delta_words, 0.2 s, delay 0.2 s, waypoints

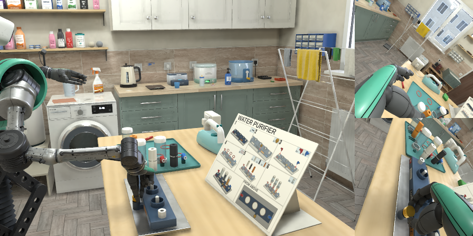R -141 512 990, 1 100 0, 15 0 99, 15, tips 10 30 124, 23 63 125, 6 57 124, -10 40 62, -21 40 56. L -529 204 1691, 79 27 -55, -55 -8 -83, 96, tips 15 12 123, 21 -106 124, 4 -106 125, -13 -107 122, -28 -104 102. Base. Camera 570, 0 24 97, 100 2 0

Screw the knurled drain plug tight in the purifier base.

R left 2 tipaway 1 cw 48 close 14t509513497i499495499m500498499r500500497l500500497 L left 1 away 1 tipaway 0 B500500500
